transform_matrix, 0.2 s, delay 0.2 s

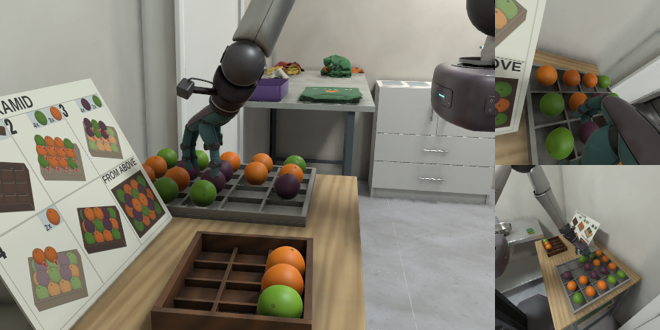R 574 -13 931, -1 0 -100, 75 -66 0, 65, tips 15 7 124, 24 87 125, 7 87 126, -10 40 66, -21 39 60. Base. Camera 306 929 1205, 18 -95 -27, -98 -19 1
matrix: 0.663 0.748 -0.007 0.574 0.748 -0.663 -0.001 -0.013 -0.006 -0.005 -1.000 0.931; gripper: 0.065; thumb: 0.015 0.007 0.124; index: 0.024 0.087 0.125; middle: 0.007 0.087 0.126; ring: -0.010 0.040 0.066; little: -0.021 0.039 0.060
base: 0.000 0.000 0.000

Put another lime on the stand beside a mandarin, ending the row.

matrix: 0.663 0.748 -0.003 0.574 0.748 -0.663 0.001 -0.013 -0.002 -0.003 -1.000 0.920; thumb: 0.015 0.006 0.124
